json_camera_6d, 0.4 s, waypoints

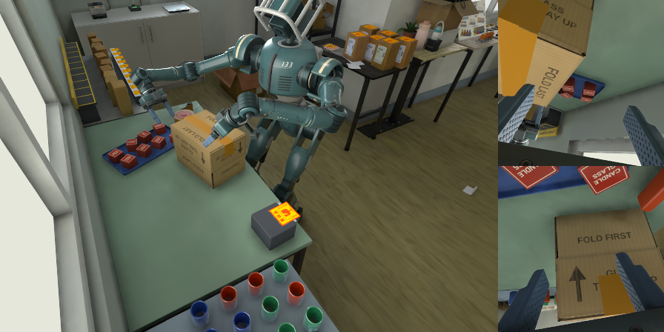R -376 -217 1324, 51 84 16, 61 -49 63, 70. L -117 -103 1013, -55 36 76, -52 56 -64, 92. Base. Camera 880, 1 -75 -66
{"right": {"position": [-0.376, -0.217, 1.324], "rotation": [-0.607, 0.229, 0.761, 0.606, -0.486, 0.630], "gripper": 0.070}, "left": {"position": [-0.117, -0.103, 1.013], "rotation": [0.653, 0.747, 0.124, -0.521, 0.562, -0.642], "gripper": 0.092}, "base": [0.000, 0.000, 0.000]}

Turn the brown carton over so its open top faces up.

{"right": {"position": [-0.365, -0.218, 1.326], "rotation": [-0.559, 0.291, 0.776, 0.616, -0.480, 0.624], "gripper": 0.070}, "left": {"position": [-0.097, -0.090, 1.029], "rotation": [0.601, 0.778, 0.184, -0.544, 0.567, -0.618], "gripper": 0.070}, "base": [0.000, 0.000, 0.000]}
